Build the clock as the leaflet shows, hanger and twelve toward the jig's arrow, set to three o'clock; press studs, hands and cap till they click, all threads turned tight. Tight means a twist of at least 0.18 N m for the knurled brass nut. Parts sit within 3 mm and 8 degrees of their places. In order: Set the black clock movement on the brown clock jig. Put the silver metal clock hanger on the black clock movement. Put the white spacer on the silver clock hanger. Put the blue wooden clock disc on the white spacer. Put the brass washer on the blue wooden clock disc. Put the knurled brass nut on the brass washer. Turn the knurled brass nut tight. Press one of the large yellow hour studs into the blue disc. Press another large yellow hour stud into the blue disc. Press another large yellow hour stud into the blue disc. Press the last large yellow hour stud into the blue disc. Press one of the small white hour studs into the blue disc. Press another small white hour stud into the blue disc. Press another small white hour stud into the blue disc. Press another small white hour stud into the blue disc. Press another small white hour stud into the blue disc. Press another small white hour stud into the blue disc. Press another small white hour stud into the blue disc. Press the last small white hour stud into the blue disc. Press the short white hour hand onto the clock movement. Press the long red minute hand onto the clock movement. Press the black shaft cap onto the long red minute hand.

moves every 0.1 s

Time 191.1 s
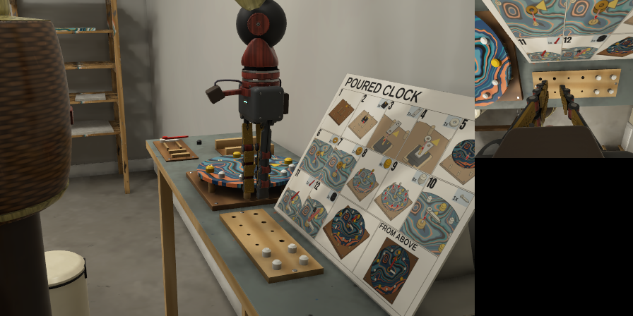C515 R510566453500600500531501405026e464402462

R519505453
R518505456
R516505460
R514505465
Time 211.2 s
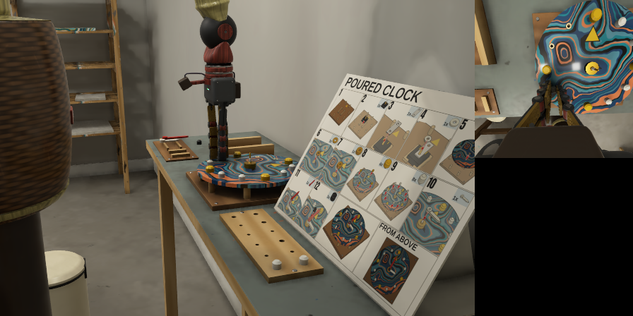C515 R489571530500600501531500405011e456403514

hold
hold
hold
R499499498
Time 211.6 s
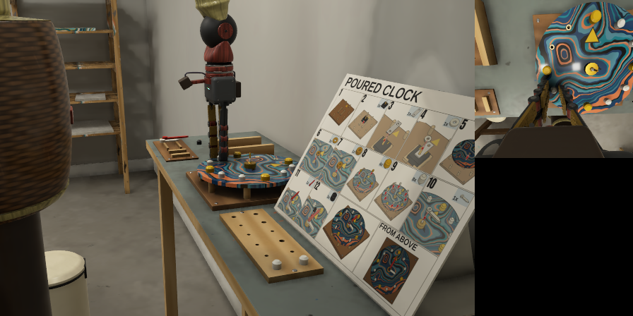C515 R489570530501600501531500405023e456403514

hold
R499494498
R499486497
R502480489
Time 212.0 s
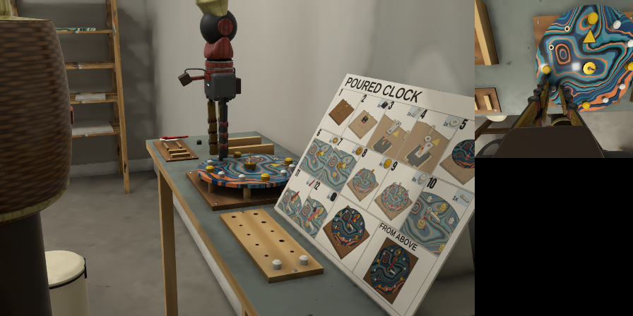C515 R489567530501600501531500405023e455401513

R506479477500500500503
R510484463
R513491453
R515498447
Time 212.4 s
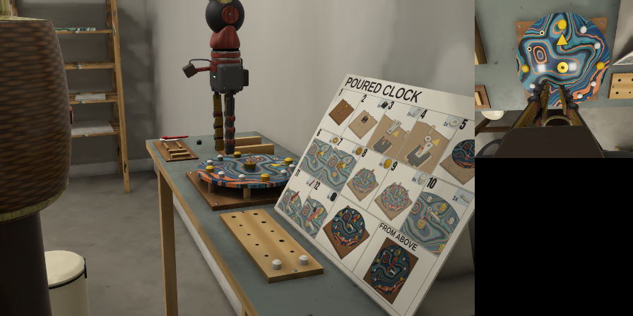C515 R493562517501600501531501405023e456396503

R515501446
R515503446
R515503446
R515504446
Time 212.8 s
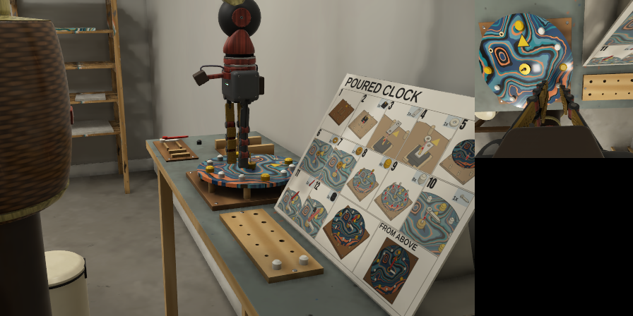C515 R500563494500600501531501405026e461397488

R514504446
R515503446
R516503446
R516503446
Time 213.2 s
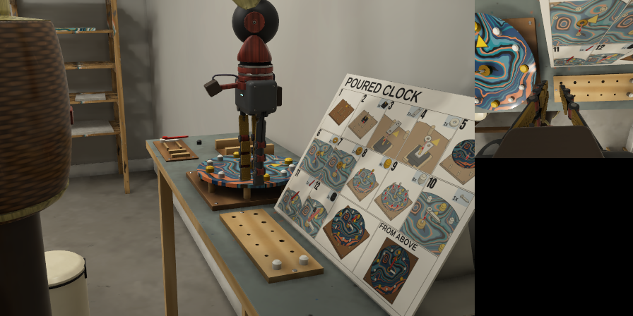C515 R508566469500600501531501405026e464401472

R515504446
R515504446
R515503447
R515502448
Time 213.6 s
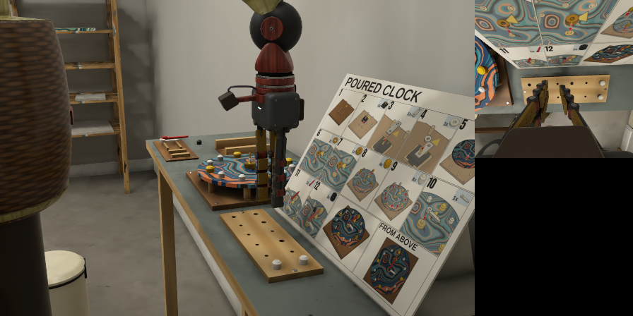C515 R515568446500600501531501405026e466405457

R514503448
R514504450
R513504454
R511503460
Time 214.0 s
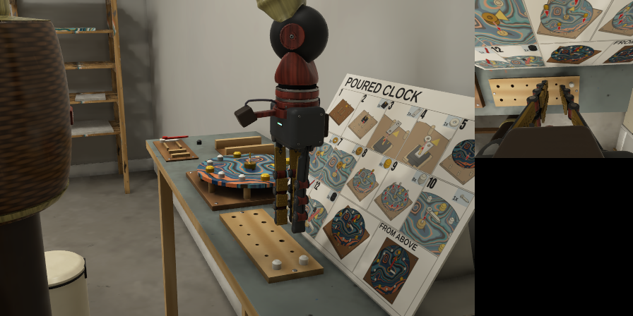C515 R522570426500600501531501405026e467412445

R509503467
R506504477
R503506486
R501504493
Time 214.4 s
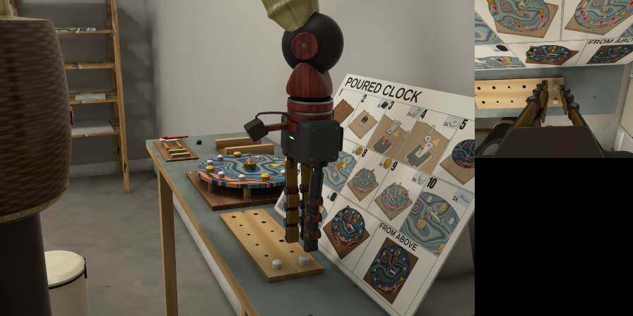C515 R524572417500600501531501405026e467417439

R500501498
hold
hold
hold
hold
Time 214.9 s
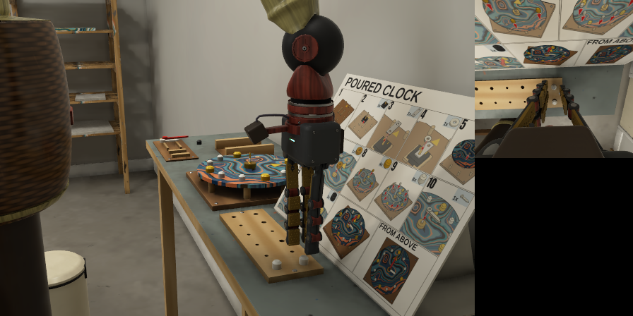C515 R524573416501600500531500405026e468418438

hold
R499498502
hold
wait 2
R497505500
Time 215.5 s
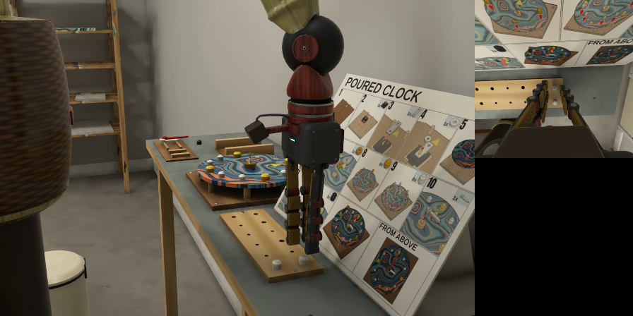C515 R524573417501600500531500405026e468418439

R496511499
R496513499
R499508499500500499475
R500504500
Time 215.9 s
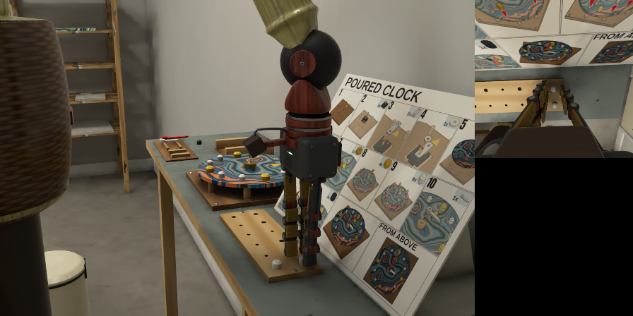C515 R524578416501600500531500405026e468422438

R498501501500500500500
R498499501
hold
hold
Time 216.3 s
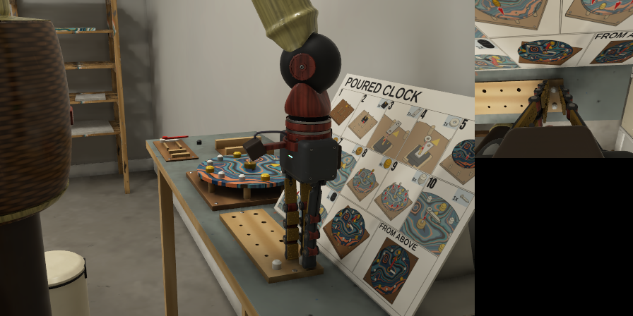C515 R524579416501600500531500405018e469423438

hold
hold
R499496501
R499489501
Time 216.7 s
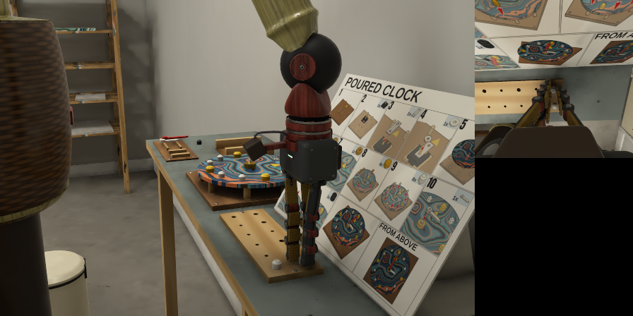C515 R524579416501600501531500405012e468422438

R499480502
R498470506
R497464513
R496464527
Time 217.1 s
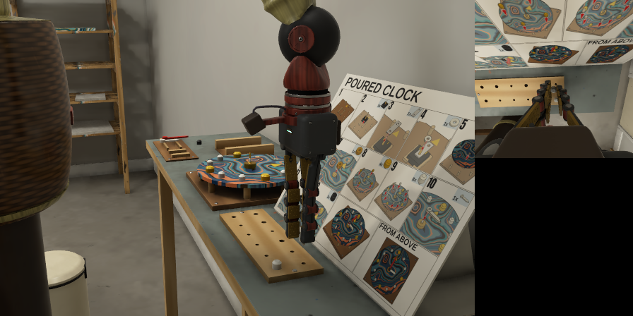C515 R524568418501600500531500405011e466413440

R495469541
R494480551
R495489555
R494496556
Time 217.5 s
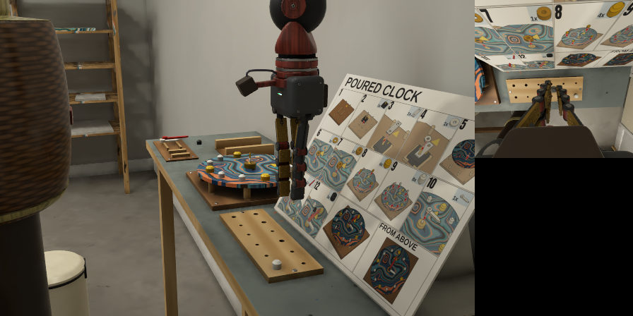C515 R522559438501600500531499405011e465403452

R494497556
R493498556
R493498556
R493498556
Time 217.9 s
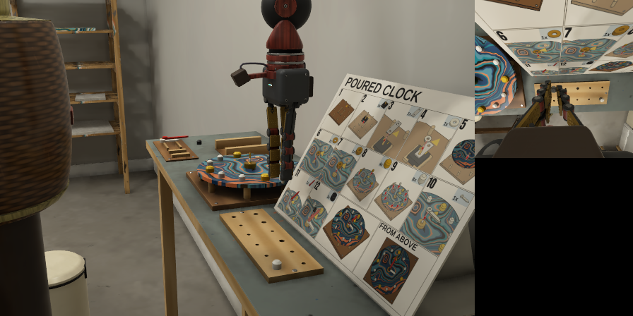C515 R519559458501600500531500405011e465400466

R494498556
R494498556
R494498556
R494497556
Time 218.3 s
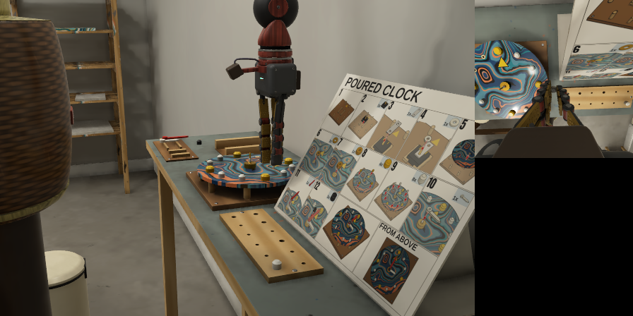C515 R517559485501600500531500405011e464399481

R494497556
R494498556
R494498556
R494499555
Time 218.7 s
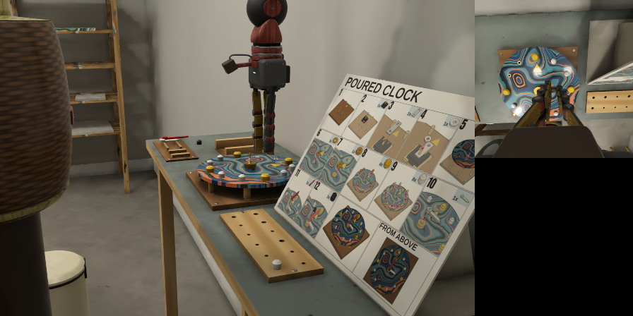C515 R514559508501600500531500405011e462399496

R494499554
R494502550
R495504545
R496507535
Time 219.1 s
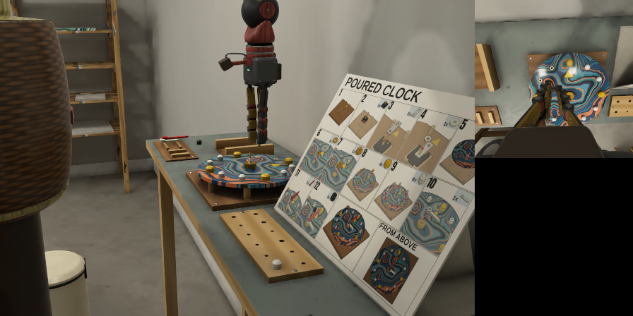C515 R512560530501600500531500405011e460401509

R498509526
R498511514
R499510506
R499506500
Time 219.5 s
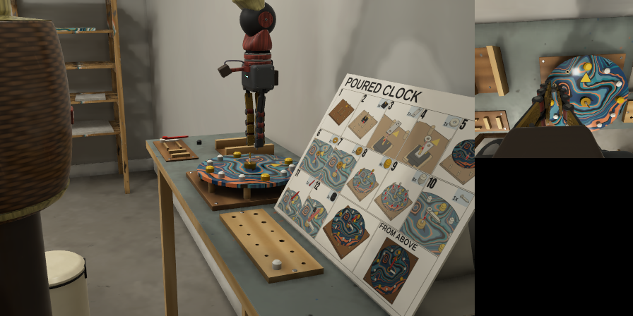C515 R511565538500600500531500405011e461406514

hold
hold
hold
hold
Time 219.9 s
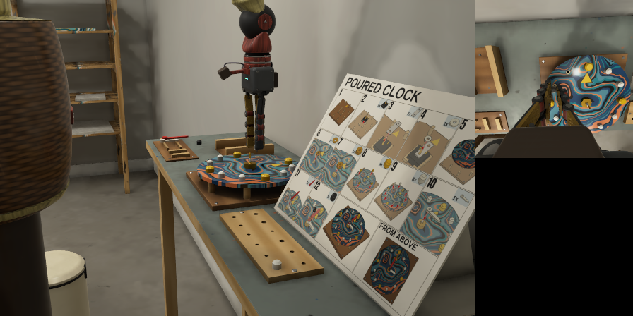C515 R511566538501600501531501405011e461407514

hold
R500498498
hold
R500498498
hold
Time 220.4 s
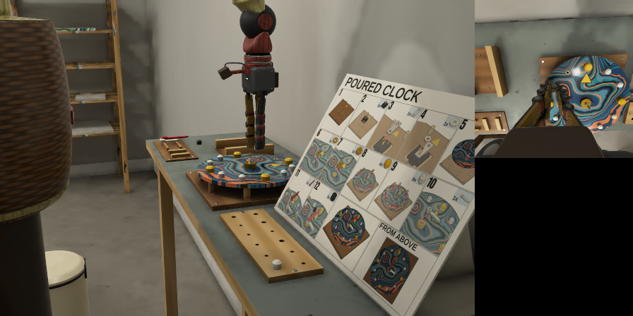C515 R511566538501600501531501405011e461407514

hold
R499499498
R499501498499500500500
R499502497
R499503498
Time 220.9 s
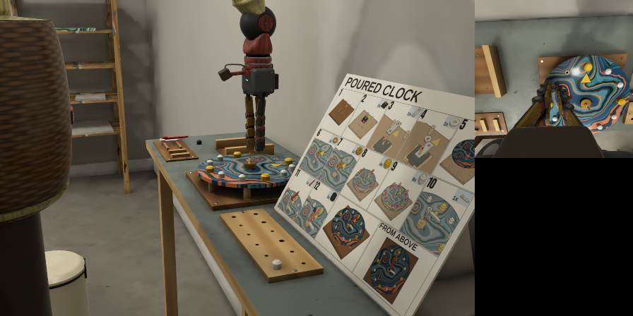C515 R511567537501600500531500405011e461407515

R499503499
R499504499
R500503499
R500503499
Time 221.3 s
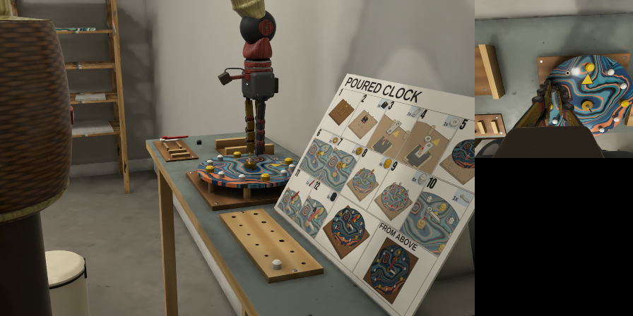C515 R511569538501600500531500405011e462409515

R500503499
R499504498
R499504498
R499505499
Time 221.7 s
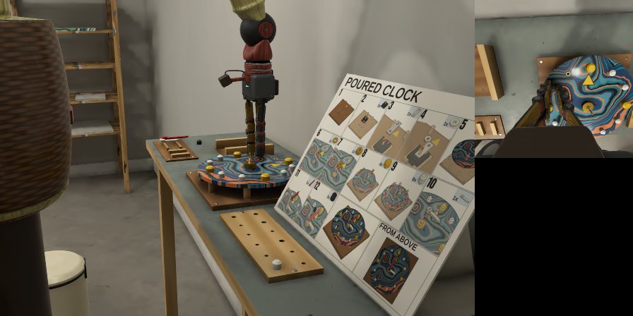C515 R511570537501600500531500405011e462410515

R499507499
R499509499
R499510498
R500499499
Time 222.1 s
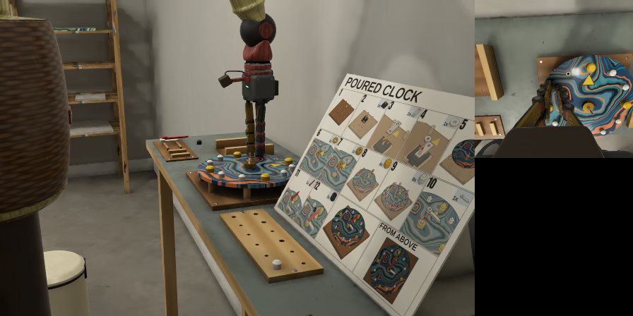C515 R511570538500600500531500405011e463412515

hold
hold
hold
hold
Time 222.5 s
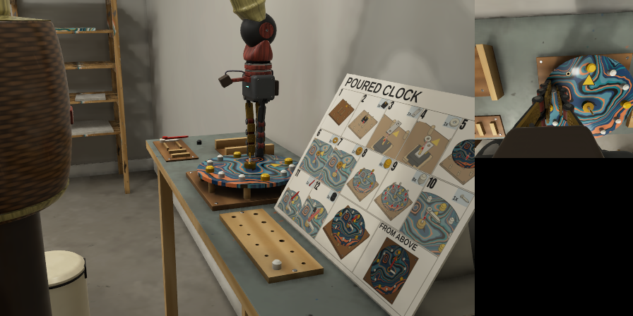C515 R511570538500600500531500405011e462411515

hold
R499498499
hold
hold
hold
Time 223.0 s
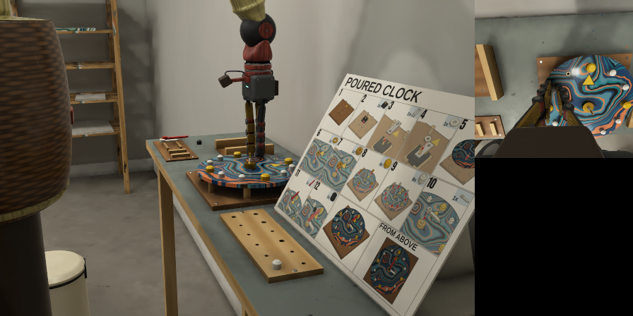C515 R511570538501600500531499405011e462411515

R499498499500500500512
hold
hold
hold
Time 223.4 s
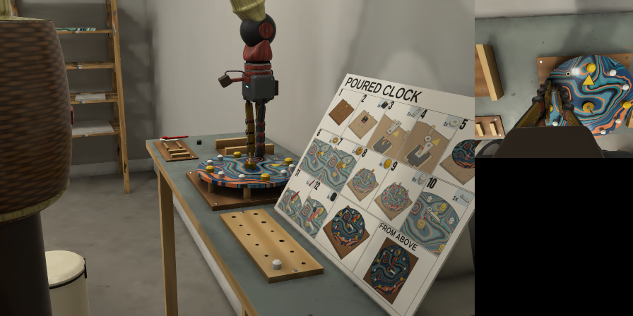C515 R511570538500600499531499405012e462411515

hold
hold
hold
R500493498
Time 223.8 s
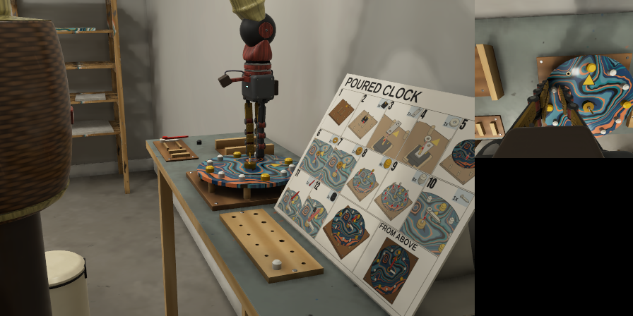C515 R511570538500600499531499405024e462411515

R500485497
R500476490
R499471481501500500500
R499475467
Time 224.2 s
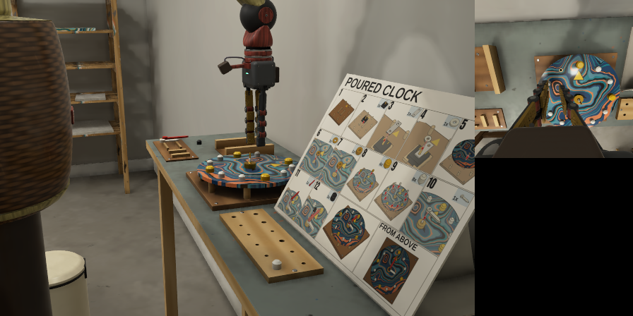C515 R511561533501600500531500405024e460403512

R499483454
R499493446
R501499444
R500503444
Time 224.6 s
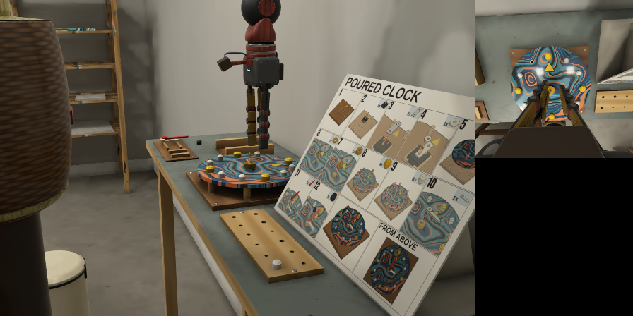C515 R512559510500600501531501405024e461398499

R500503445
R499503445
R499503445
R498503444
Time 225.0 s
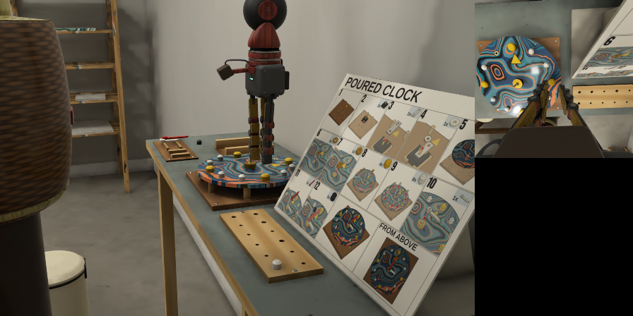C515 R512561487500600501531501405023e463398484

R499503444
R499504445
R500504445
R500503445
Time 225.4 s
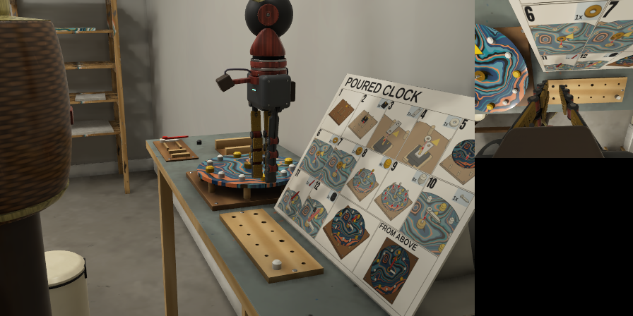C515 R513563464500600501531501405023e464400469

R500502446
R500503446
R499503446
R499504446
